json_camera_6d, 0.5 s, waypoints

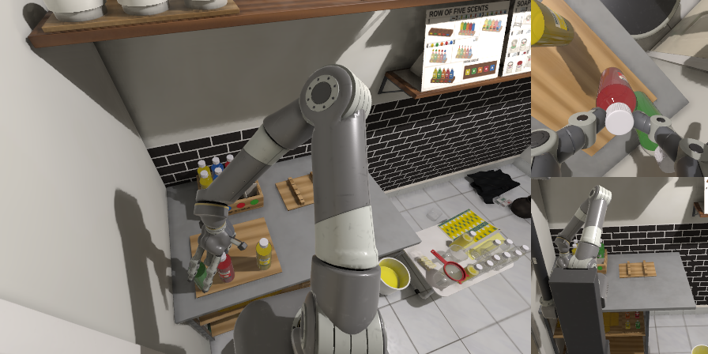R -153 268 844, -5 71 70, -51 59 -63, 24, tips 0 -25 175, 30 114 166, 0 22 177, -30 113 166. Base. Camera 1028, 0 -65 -76
{"arm": {"position": [-0.153, 0.268, 0.844], "rotation": [0.862, 0.386, -0.329, -0.505, 0.591, -0.629], "gripper": 0.024, "thumb": [0.000, -0.025, 0.175], "index": [0.030, 0.114, 0.166], "middle": [0.000, 0.022, 0.177], "ring": [-0.030, 0.113, 0.166]}, "base": [0.000, 0.000, 0.000]}

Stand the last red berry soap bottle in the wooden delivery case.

{"arm": {"position": [-0.132, 0.208, 0.821], "rotation": [0.859, 0.390, -0.331, -0.509, 0.589, -0.627], "gripper": 0.009, "thumb": [0.000, -0.002, 0.166], "index": [0.030, 0.099, 0.175], "middle": [0.000, -0.012, 0.160], "ring": [-0.030, 0.100, 0.174]}, "base": [0.001, 0.000, -0.001]}
